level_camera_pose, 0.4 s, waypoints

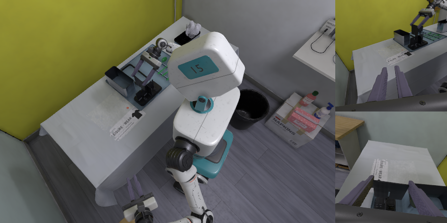R -193 1016 769, -57 57 -59, -72 0 69, 91. L -173 943 150, -38 44 81, 91 0 43, 20. Base. Camera 1990, -1 88 47, 100 1 0
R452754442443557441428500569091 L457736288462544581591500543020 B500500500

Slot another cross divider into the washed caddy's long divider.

R452768441445557439426500567085
